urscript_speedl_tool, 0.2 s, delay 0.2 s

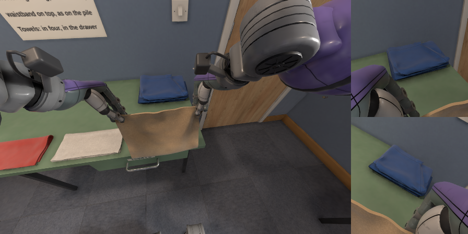R 63 243 246, -12 99 -10, -15 8 98, 0, tips 15 38 126, 19 51 126, 4 49 126, -12 47 122. L -148 235 212, 42 91 -1, 16 -8 -98, 0, tips 15 -37 126, 21 -52 126, 5 -51 127, -13 -47 122. Base. Head -9 49. Camera 1246, 0 75 66, 100 0 0

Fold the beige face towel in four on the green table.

speedl(in_tool([-0.003, 0.090, 0.030, 0.00, 0.00, 0.00]), a=5) # right
rq_move(255) # right
set_thumb([0.000, 0.000, 0.000]) # right
set_index([0.000, 0.000, 0.000]) # right
set_middle([0.000, 0.000, 0.000]) # right
set_ring([0.000, 0.000, 0.000]) # right
speedl(in_tool([-0.011, -0.089, 0.025, 0.00, 0.00, 0.00]), a=5) # left
rq_move(255) # left
set_thumb([0.000, 0.000, 0.000]) # left
set_index([0.000, 0.000, 0.000]) # left
set_middle([0.000, 0.000, 0.000]) # left
set_ring([0.000, 0.000, 0.000]) # left
set_base([0.000, 0.000, 0.00])
set_head([0.00, 0.00])
